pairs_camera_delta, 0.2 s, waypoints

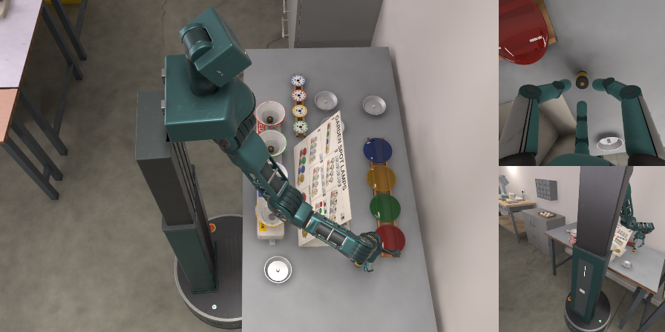R 390 317 1707, 3 47 88, -72 62 -31, 40, tips 0 -28 152, 24 14 153, -25 14 153. Base. Camera 1741, -3 -47 -88

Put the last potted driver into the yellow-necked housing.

position x=+2 y=+10 z=+18 rotation rx=+0.0 ry=+0.0 rz=+0.0 grip=+1 thumb thumb_x=+0 thumb_y=+0 thumb_z=+0 index index_x=+0 index_y=+0 index_z=+0 middle middle_x=+0 middle_y=+0 middle_z=+0 | base forward=+0 left=+0 turn_left=+0.0
